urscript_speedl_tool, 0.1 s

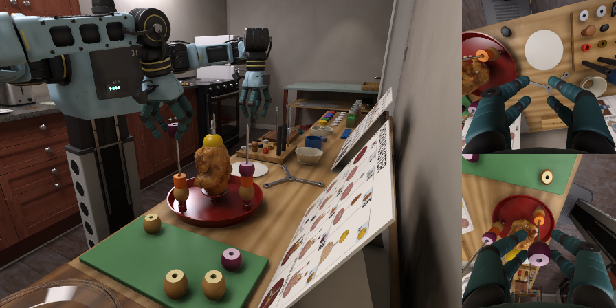R -142 161 612, 7 97 21, -96 1 29, 36, tips 18 -26 131, 19 26 131, -19 25 132, -19 -25 132. L 76 176 871, 0 100 0, 65 0 76, 27, tips 18 21 131, 19 -22 131, -19 -21 131, -19 21 131. Base. Camera 1197, -1 34 94, 100 2 0

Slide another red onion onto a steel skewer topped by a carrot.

speedl(in_tool([0.054, 0.001, 0.152, -0.04, -0.52, 0.02]), a=5) # right
rq_move(174) # right
set_thumb([0.000, 0.000, 0.000]) # right
set_index([0.000, 0.000, 0.000]) # right
set_middle([0.000, 0.000, 0.000]) # right
set_ring([0.000, 0.000, 0.000]) # right
speedl(in_tool([0.000, 0.000, 0.000, 0.00, 0.00, 0.00]), a=5) # left
rq_move(195) # left
set_thumb([0.000, 0.000, 0.000]) # left
set_index([0.000, 0.000, 0.000]) # left
set_middle([0.000, 0.000, 0.000]) # left
set_ring([0.000, 0.000, 0.000]) # left
set_base([0.000, 0.000, 0.00])
